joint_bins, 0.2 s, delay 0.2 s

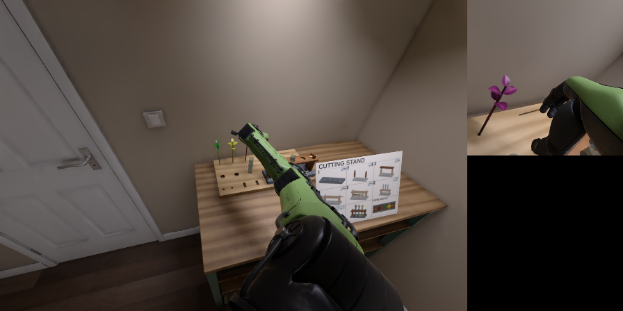R joints 26 51 65 -78 69, 479 -687 182, 4 -20 -98, 5 -98 21, 44, tips 15 17 124, 24 76 126, 6 77 125, -10 40 66. Torso joints 826. Base. Head -49 40. Camera 106 -64 731, 51 -57 -64, -75 -66 0

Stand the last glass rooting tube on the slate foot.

129 124 124 127 130 118 128 128 128 128 128 128 128 128 128 128 128 128 128 128 128 128 128 128
